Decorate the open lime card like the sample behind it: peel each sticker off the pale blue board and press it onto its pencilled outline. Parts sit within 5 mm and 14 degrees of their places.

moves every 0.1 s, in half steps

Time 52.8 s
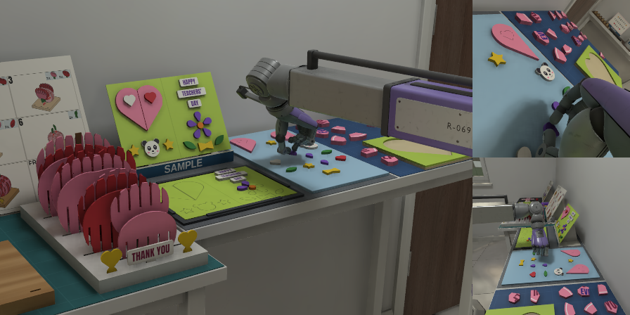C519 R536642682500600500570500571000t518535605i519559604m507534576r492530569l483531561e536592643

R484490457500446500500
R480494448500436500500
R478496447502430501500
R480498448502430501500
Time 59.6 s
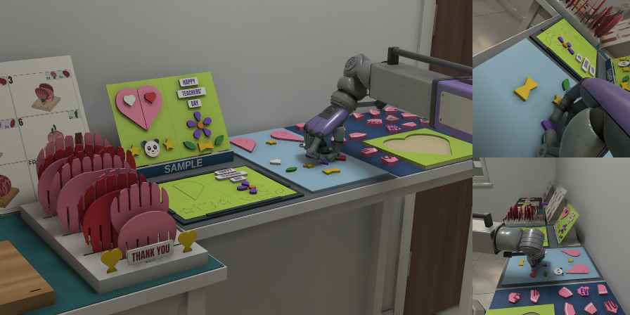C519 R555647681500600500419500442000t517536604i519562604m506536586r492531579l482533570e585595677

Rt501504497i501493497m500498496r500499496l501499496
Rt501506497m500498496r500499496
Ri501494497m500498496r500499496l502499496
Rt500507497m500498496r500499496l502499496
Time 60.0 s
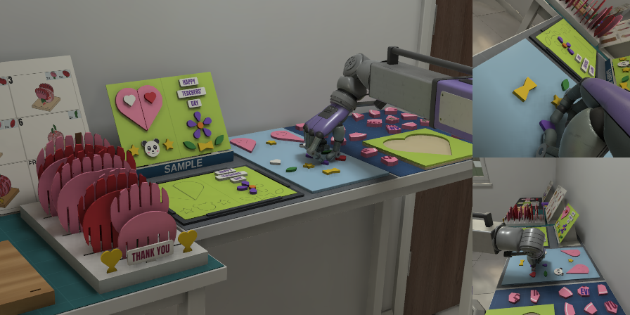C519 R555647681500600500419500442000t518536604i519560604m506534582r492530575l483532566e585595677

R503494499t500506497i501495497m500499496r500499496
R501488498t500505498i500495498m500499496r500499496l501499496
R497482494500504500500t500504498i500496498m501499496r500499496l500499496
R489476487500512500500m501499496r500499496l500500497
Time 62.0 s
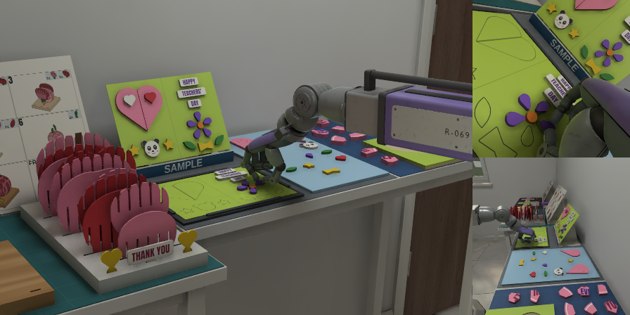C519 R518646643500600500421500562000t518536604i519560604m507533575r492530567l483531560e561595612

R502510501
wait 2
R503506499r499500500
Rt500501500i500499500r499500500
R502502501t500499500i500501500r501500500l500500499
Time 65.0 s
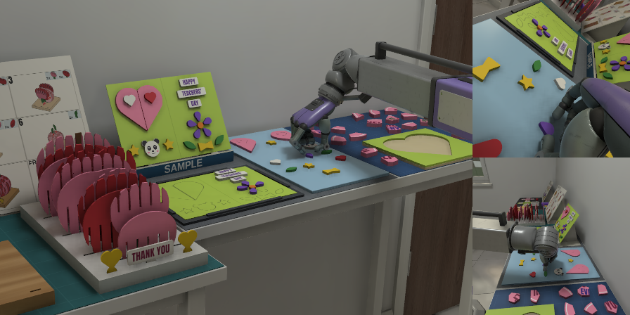C519 R547646692500600500413500451008t517529604i518567605m507536587r492532578l482532570e579594686

R501510498
Ri501495499
R501500498i500496499
Rt500502500i500496500
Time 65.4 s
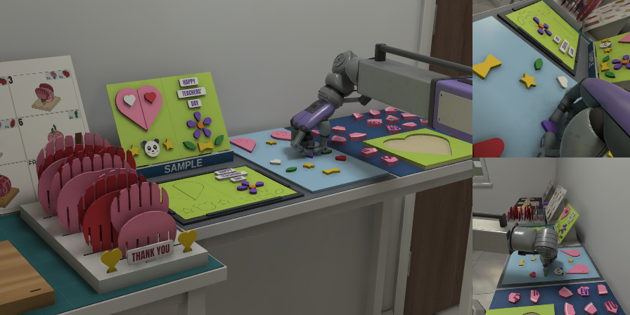C519 R547647692500600500413500451002t517532604i518561604m507536587r492532578l482532570e579596686

Rt500503500i500496500
Rt500504500i500500501
Rt500504500i500501500
R502498501t500504500
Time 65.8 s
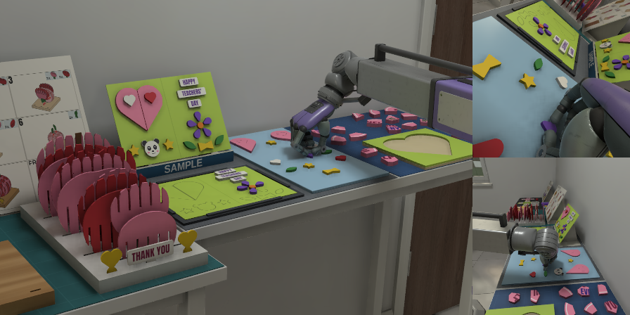C519 R547647692500600500413500451000t517535605i519561604m507536587r492532578l482532570e579596686

Rt500500499i500498499
R501496498t501502498i501494498m500499498r500499497l500500499
Rt501502497m500498496r500499496l501499497
Rt501504497i501494497m500498496l501499496
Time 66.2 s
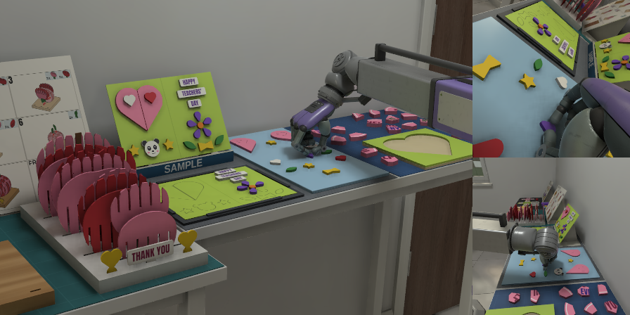C519 R547647692500600500413500451000t518535604i519559604m507535584r492531576l482531568e579595686

Rt500506497i501494497m500498496r500499496l502499496
Rm500498496r500499496l502500496
Rt500504498i501496498m500498496r500499496l501500496
R500494500t500502498i501497498m500499496r500499496
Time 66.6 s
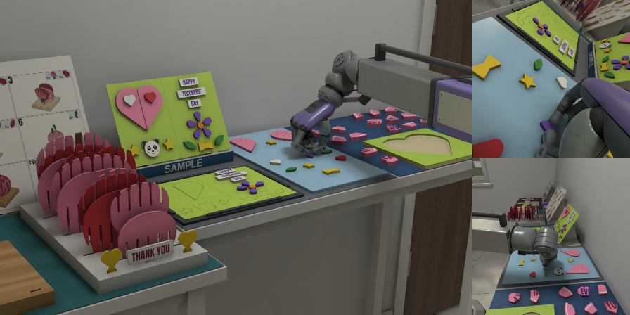C519 R547647692500600500413500451000t518535604i519559604m507533580r492530572l483531563e579595686

R500488500r500499496
R500480496500504500500m500501498r500500497
R498474487500514500500l500500501
R491476475500528500500
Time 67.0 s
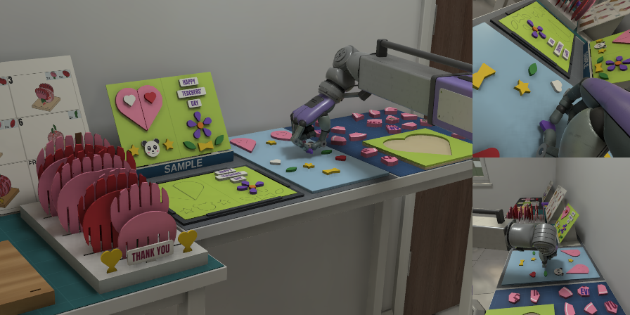C519 R546643691500600500410500457000t518536604i519559604m507533577r492529570l483531562e580593684

R484484462500544500500
R477492449500558500500
R475496441500568500500
R472496437502572501500
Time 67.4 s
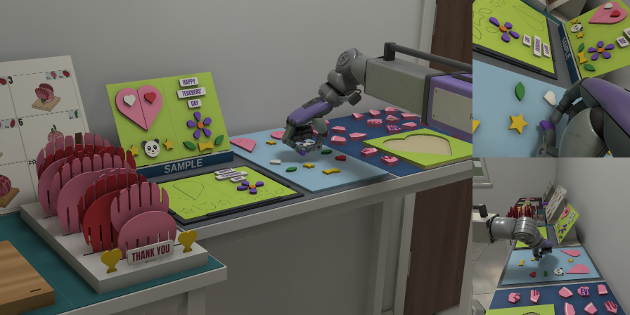C519 R542642681500600499400500497000t518536604i519559604m507533577r492530570l483531562e580591666

R473498436502574501500
R472498437502574501500
R471498437500574500500t500502499i501496498
R471498437500574500500t500503498r500500498
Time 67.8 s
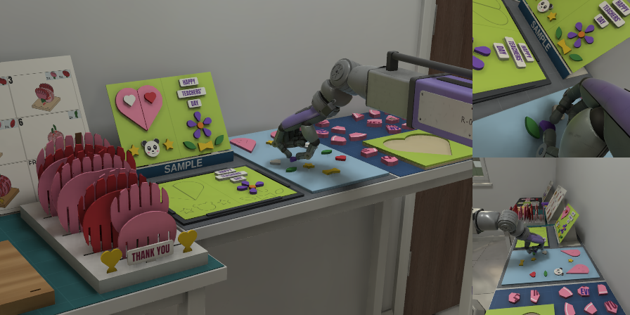C519 R536642669500600500411501546000t518536604i519559604m507533577r492530570l483531562e577591641

R471498435500574500500i500495497m500500499l501500500
R473498436502574501500
R471498437502576501500r500500498
R471498437500576500500
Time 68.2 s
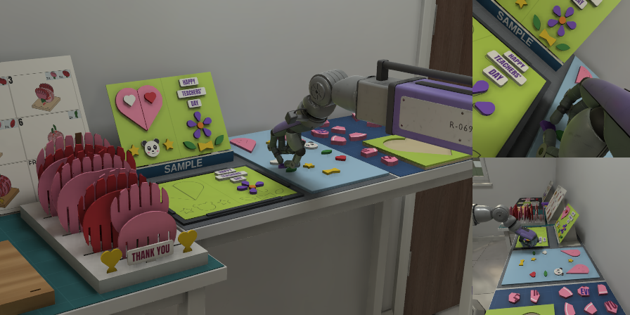C519 R530642656500600500446500584000t518536604i519559604m507533576r492530569l483531562e567591619

R472498437500576500500
R473498440500574500500
R471500439500574500500
R472502442500572500500
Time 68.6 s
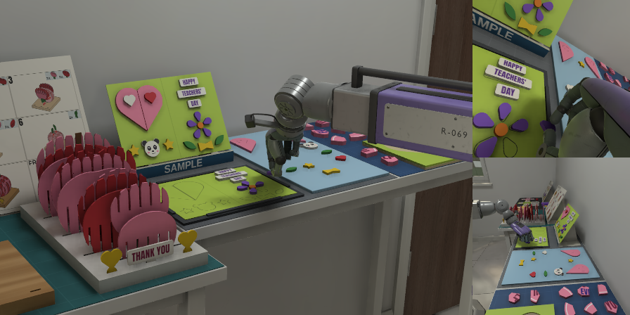C519 R524641643499600501494499600000t518536604i519559604m507533576r492530569l483531562e553591603

R475504446498568499500
R482510457498556499500
R487518468498538499500
R493520483498522499500
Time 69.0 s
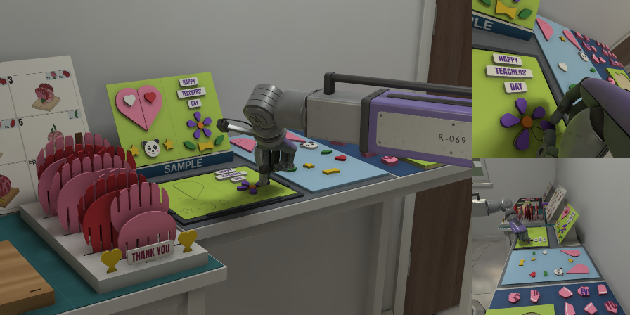C519 R520644635500600501527499596000t518536604i519559604m507533576r492530569l483531562e539592595

R498518492498510499500t499502499i501496498
R501516498m500500501
R502514501r499500500l500501502
R502510501
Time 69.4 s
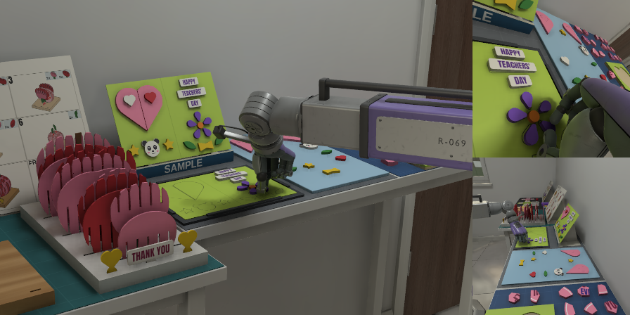C519 R520647635500600500530500595000t517535604i519559604m507533577r492530569l483531562e537595595

R502506501m500500501
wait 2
R502506501t500501499i500498499
Rt500500501i500500501r500500499l500500499
R502502501t500499500i500501500r500500499l500500499
R502496501r500500499l501500500
R502488501t500498500i500502500r500500501l500500501
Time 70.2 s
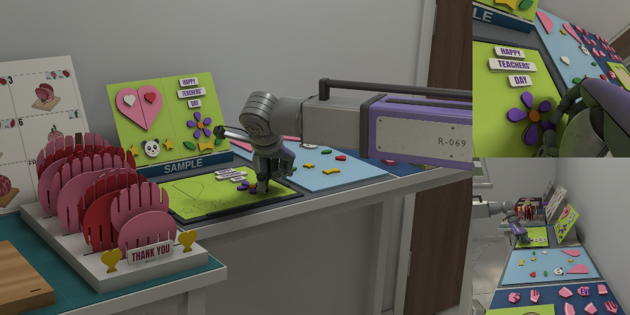C519 R520647635500600500530500595000t517535604i519560604m507533577r492530570l482531562e537595595

R504480502t500498500i499503501m500500501l500500502
R513474509500506500500t500495500i499506501m500501503r500501503l500500502
R525472520500514500500t500492501i498508502m500502507r500501503l500501502
R545480535500524500500t500490500i499510501m499502507r500501503l500501502
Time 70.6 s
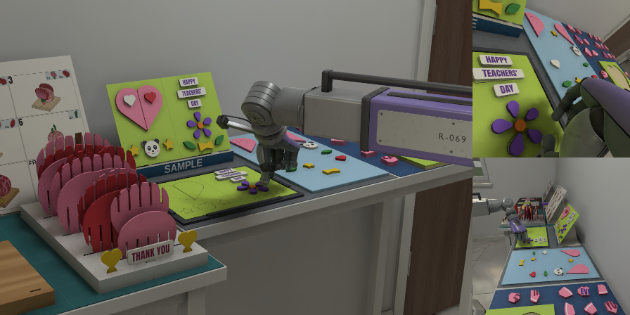C519 R523642638500600500536500593008t517528605i518567605m507534582r492531573l482531564e538592597

R563490547500532500500t499491502i498511501r500501505l500501506
R577496559500540500500t499492501i499509500m500501503
R586496569500548500500m500501502
R589498571500550500500
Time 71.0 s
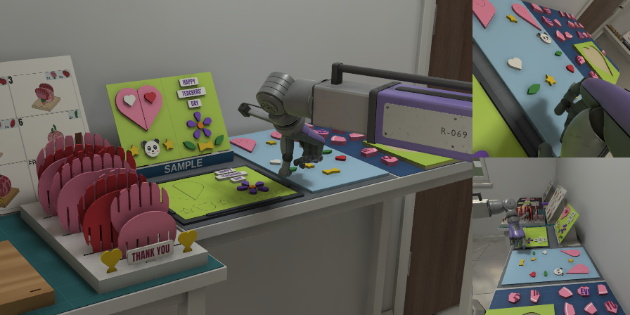C519 R538641649499600500561500579022t516519606i517577605m506536586r492531577l482532569e544591608

R589500571501548498500l500500502
R581504564501544498500
R574510558501540498500
R556516544500530500500
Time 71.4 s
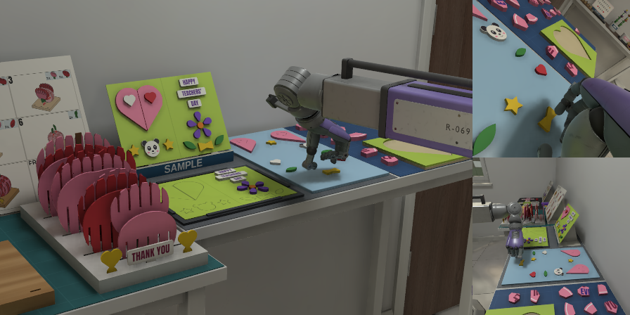C519 R554643662500600500581500558023t516519606i517577605m506536587r492531578l482532570e551591623

R537518529500520500500
R518512512
R507504504501504498500
hold
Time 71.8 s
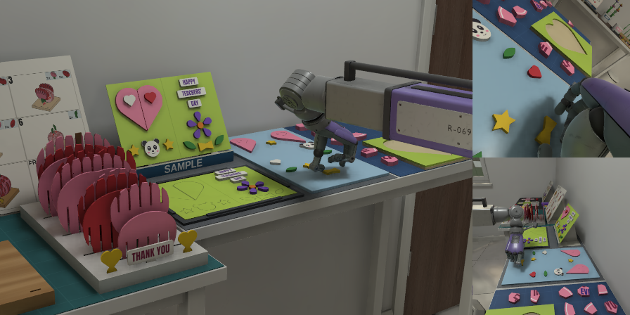C519 R558645664500600500585500553023t516519606i517577605m506536587r492531578l482532571e554594628

hold
hold
R500506500t500503499i500496500
R500512500t501504498i501495500
R502512501t501504498
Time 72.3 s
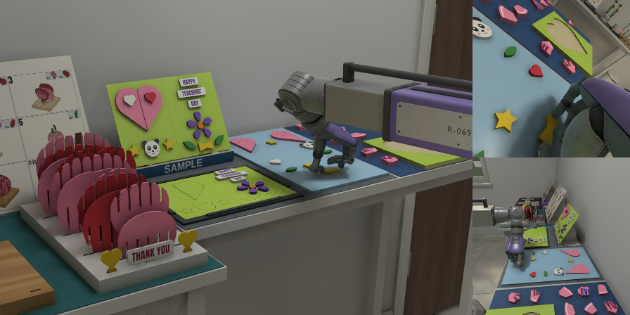C519 R557646665500600500585500553020t516521605i517574605m506536587r492531578l482532571e553595628

Rt501504499i501495500
Rt500505500i500495500
Ri500495500
R501500498t500501500i500499499
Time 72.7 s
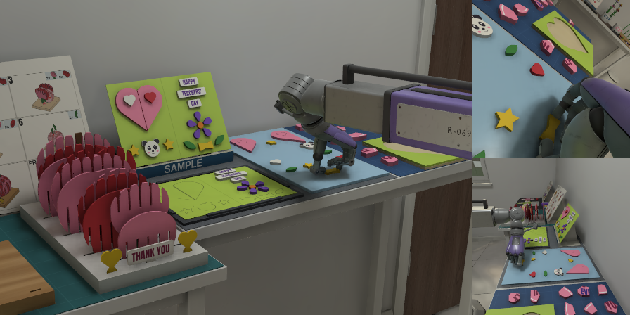C519 R557647665500600500585500553014t517524605i517570606m506536587r492531578l482532571e553595628

R501500498t500503499i501496498m500499498r500499498l501500499
Rt500506497i501492496m500498496r500499496l502499496
Rt500504498i501494498
Rt500504498m500498496r500499496l502499496
Rm500498496r500499496l501500497
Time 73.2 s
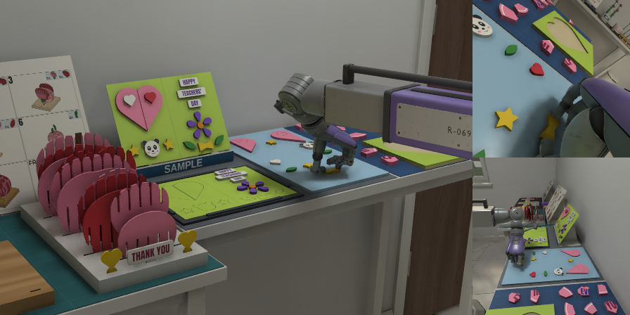C519 R557647664500600501585500553012t517525604i518569604m506534583r492530574l483531566e553595628

Rt500505499i500495499m500498496r500499496l501500497
R502498501t500506498i500494498m500499496r500499496l501500497
R502490501i501493498m501499496r500499496l501500497
R497482496t500508497i501492498r500499496l501500497
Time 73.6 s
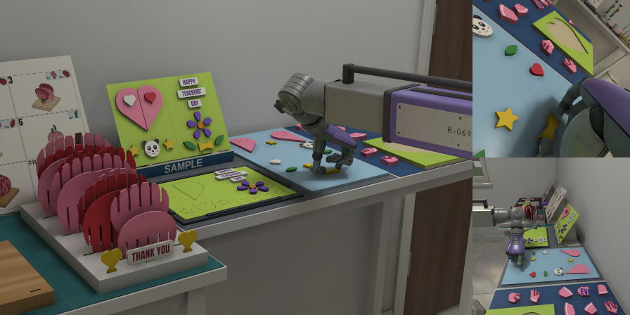C519 R557647665500600500585500553011t517525605i517569605m506532578r492529570l483530562e553595628

R489474487t501509497i502491497m500500496r500499496l501500497
R474476472i502490496m500500497r500499496l501500497
R459480458
R446486444m500500497r499500497l500501498
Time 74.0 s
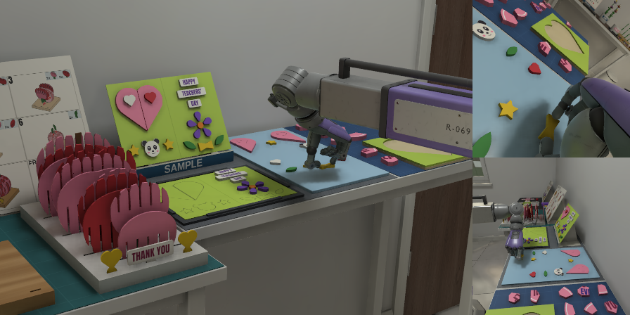C519 R552642660500600501585500553010t518525605i518569605m507532574r492528566l483530559e549591624

R437492435
R431496429
R430498428497498501500t500509496m500500498r500501498
R432500427
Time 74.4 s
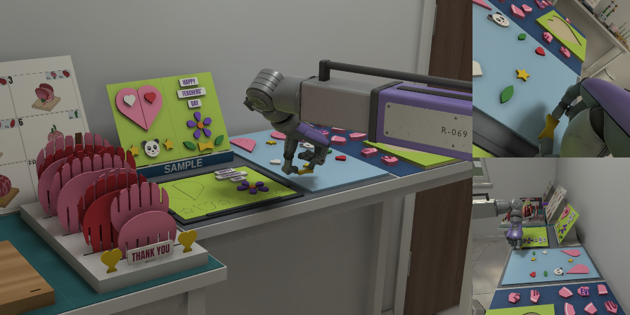C519 R539641646500600501585499553010t518525605i518568605m507532572r492528565l482531557e538591613

R431500426
R435500431
R438502437
R450508448
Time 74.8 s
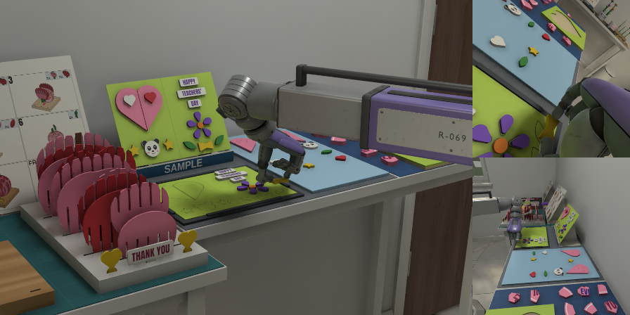C519 R525642632500600500585500553010t518525605i518569605m507532570r492529564l483531557e526591602

R465516463
R482520479
R493520492
R500516500
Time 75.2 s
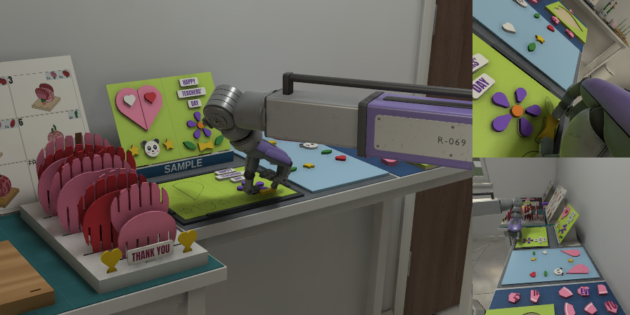C519 R520646627500600500585500553010t518525605i518569605m507532570r492529564l483531557e521594598

R502512501
R502508501
hold
R502504501
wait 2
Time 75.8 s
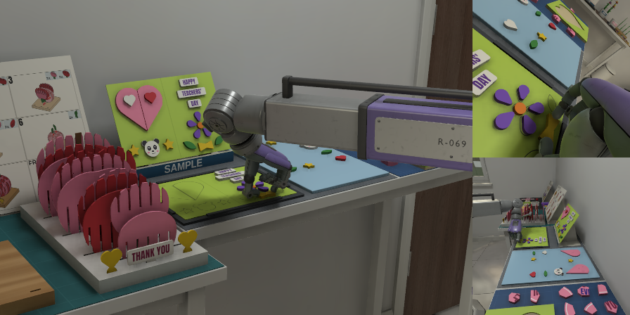C519 R520647627500600500585500553011t518525605i518568604m507532570r492529564l483531557e521595598

R502506501t500505498i501495498
Rt500500501i500500501r500500501
R502502501t500499500i500501500r499500500
R502496501r500500499
R502488501t500498500i500502501r500500499
R504478502i500502500
R508472511500492500500t499499500i499503501m500501507r500500504l500501504
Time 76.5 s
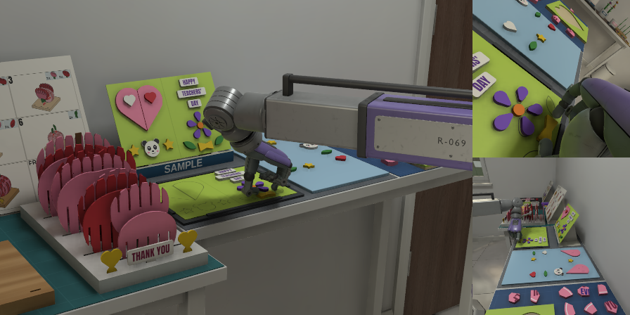C519 R520645627500600500585500553013t518523605i518570605m507532570r492529564l483531557e521594598

R515472526500484500500i499502500m500502511r500499506l500500508
R528482549500468500500t499500499m500502511r499501509l500500510
R540492569502456501500m499503509l500500506
R548496587502444501500m499502506
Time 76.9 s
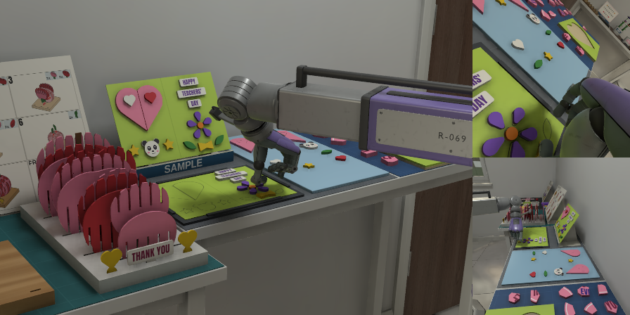C519 R525642636500600499573500569015t517523604i517572605m507534582r492529573l482531566e529591602

R553498596502438501500r500501503l500501502
R555498600500436500500m500501503r500501503l500501502
R556498598502436501500l500501502
R555498600502434501500r500501502l500501504
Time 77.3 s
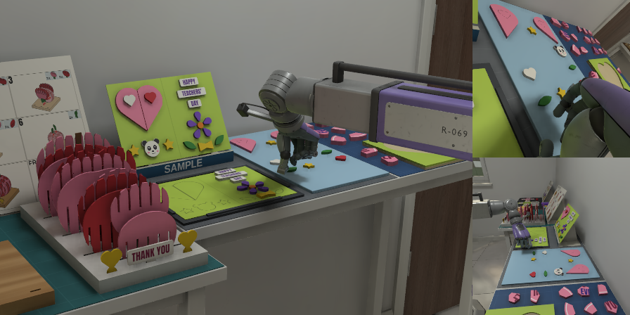C519 R535642655500600499537501593016t517523604i517572605m506536586r492531577l482532568e547590613

R555498600502434501500l500500503
R555498600502436501500l500500501
R555498600504436502500l500500501
R555498600504436502500
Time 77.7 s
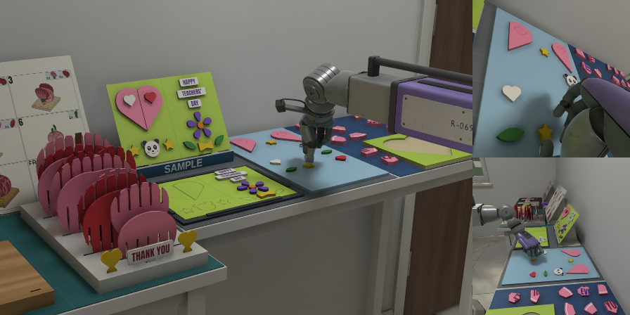C519 R546642675501600499493501600016t517523604i517572605m506536587r492531578l482532570e567590628

R555500600502436501500
R553504596501440503500
R546508584501446503500
R535514562502460501500
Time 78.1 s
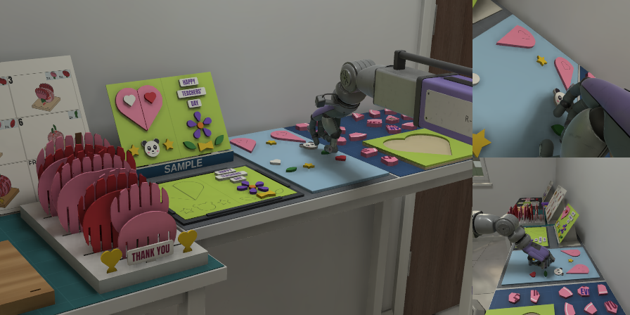C519 R556643693500600499454501589016t517523604i517572605m506536587r492531578l482532570e583591648

R524518540502474501500
R512514520502486501500
R505504507
hold
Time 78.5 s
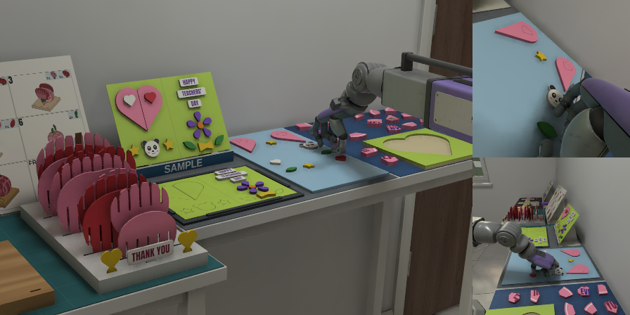C519 R559645699500600500443500582016t517523604i517572605m506536587r492531578l482532570e588594655

hold
hold
R501500498t500503500i500497500
R501504498t500505500i500495500
R500506500
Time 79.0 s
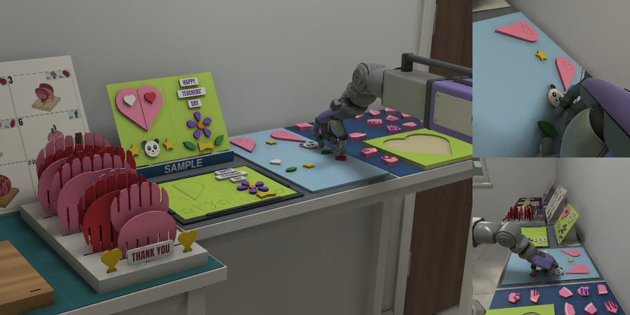C519 R559646699500600500443500582012t517526604i517569605m506536587r492531578l482532570e588594655

R500504500i500495500
R502504501t501502500i501495500
R503504499t501502500
R501504498t501503500i501495499
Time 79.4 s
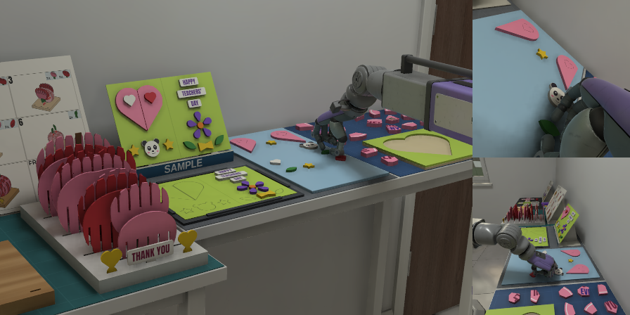C519 R559647699500600500443500582006t518529604i518564605m506536587r492531578l482532570e588595655

R501502498t500503500i501495499
Rt500504500i501495499
Rt500504499i500498499
Rt500504500i500501500
